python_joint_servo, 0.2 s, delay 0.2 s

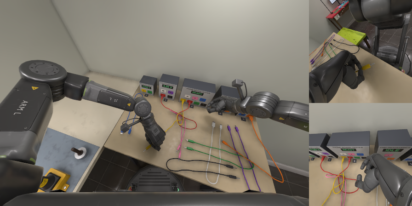R joints 103 82 -121 123 -116 37 -81, 416 -274 912, 5 67 -74, 83 -44 -34, 8, tips 17 30 107, 18 64 108, 6 44 74, -10 40 66, -22 39 59. L joints 91 20 -120 108 -62 46 117, 257 11 824, -6 13 -99, 68 73 5, 0, tips 17 -38 107, 19 -52 108, 7 -44 63, -10 -41 57, -22 -41 51. Torso joints 300. Base. Head 0 50. Camera 85 -2 1384, 61 0 -79, 0 -100 0
right.servo_j([1.796, 1.423, -2.118, 2.144, -2.026, 0.645, -1.410])
right.gripper.move(0.008)
right.move_thumb(0.017, 0.030, 0.107)
right.move_index(0.018, 0.064, 0.108)
right.move_middle(0.006, 0.044, 0.074)
right.move_ring(-0.010, 0.040, 0.066)
right.move_little(-0.022, 0.039, 0.059)
left.servo_j([1.595, 0.349, -2.086, 1.884, -1.079, 0.810, 2.045])
left.gripper.move(0.000)
left.move_thumb(0.017, -0.038, 0.107)
left.move_index(0.019, -0.052, 0.108)
left.move_middle(0.007, -0.044, 0.063)
left.move_ring(-0.010, -0.041, 0.057)
left.move_little(-0.022, -0.041, 0.051)
torso.move(0.300)
base.move(0.000, 0.000, 0.000)
head.move(0.001, 0.873)

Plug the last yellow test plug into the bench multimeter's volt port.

right.move_thumb(0.017, 0.031, 0.107)
right.move_middle(0.006, 0.043, 0.074)
right.move_ring(-0.010, 0.041, 0.066)
right.move_little(-0.021, 0.040, 0.058)
left.servo_j([1.598, 0.347, -2.081, 1.883, -1.074, 0.821, 2.039])
left.move_thumb(0.018, -0.044, 0.103)
left.move_index(0.020, -0.046, 0.104)
left.move_middle(0.007, -0.045, 0.062)
left.move_ring(-0.010, -0.043, 0.056)
left.move_little(-0.022, -0.042, 0.051)
